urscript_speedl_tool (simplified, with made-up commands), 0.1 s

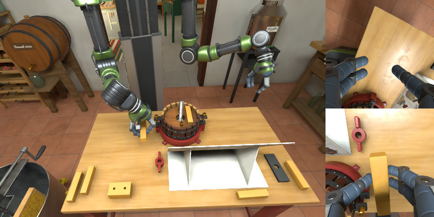R -106 564 455, 0 100 0, -99 0 -10, 19, tips 0 -18 144, 12 19 147, -12 19 146. L 465 517 692, 0 100 0, 36 0 -93, 40, tips 0 29 146, 12 -27 147, -12 -28 147. Base. Camera 730, -2 68 73, 100 3 0

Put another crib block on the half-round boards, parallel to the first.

right: speedl(in_tool([-0.155, -0.210, -0.046, 0.02, 0.02, 0.14]), a=5)
right: rq_move(245)
right: set_thumb([0.000, 0.000, 0.000])
right: set_index([0.000, 0.000, 0.000])
right: set_middle([0.000, 0.000, 0.000])
left: speedl(in_tool([0.000, 0.000, 0.000, 0.00, 0.00, 0.00]), a=5)
left: rq_move(174)
left: set_thumb([0.000, 0.000, 0.000])
left: set_index([0.000, 0.000, 0.000])
left: set_middle([0.000, 0.000, 0.000])
set_base([0.000, 0.000, 0.00])
